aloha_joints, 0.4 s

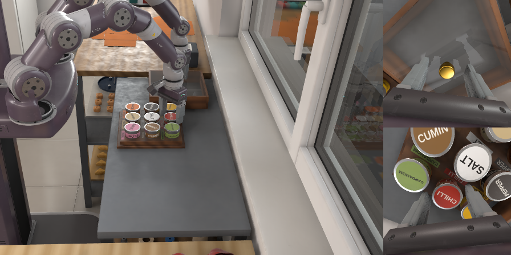R joints -28 42 23 74 1 41 -17, 476 32 60, -1 1 -100, -70 71 1, 69. L joints 13 40 22 77 0 41 -58, 515 294 74, 0 0 -100, 70 71 0, 70. Torso joints 691. Base. Camera 376 -1296 893, 11 83 -55, 99 -9 6
[0.228, 0.706, 0.377, 1.337, 0.003, 0.717, -1.010, 0.75, -0.485, 0.736, 0.406, 1.286, 0.011, 0.715, -0.305, 0.73, 0.691, 0.000, 0.000, 0.000]

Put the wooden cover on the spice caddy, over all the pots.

[0.228, 0.707, 0.377, 1.337, 0.004, 0.718, -1.011, 0.32, -0.484, 0.737, 0.406, 1.285, 0.011, 0.717, -0.305, 0.75, 0.691, 0.000, 0.000, 0.000]
